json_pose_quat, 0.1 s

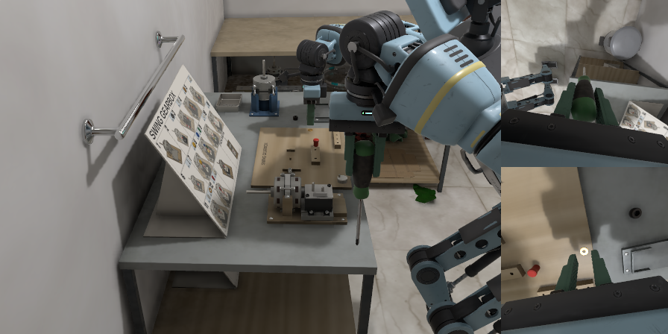R 456 -367 47, 0 0 -100, -6 -100 0, 24. L 440 349 299, -1 0 -100, 99 -16 -1, 31. Base. Camera 596 1053 721, 3 -86 -51, -100 -2 -3
{"right": {"position": [0.456, -0.367, 0.047], "rotation": [0.001, -1.000, 0.030, -0.002], "gripper": 0.024}, "left": {"position": [0.440, 0.349, 0.299], "rotation": [0.005, -0.761, -0.649, 0.004], "gripper": 0.031}, "base": [0.000, 0.000, 0.000]}

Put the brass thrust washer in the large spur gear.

{"right": {"position": [0.456, -0.367, 0.041]}, "left": {"gripper": 0.000}}
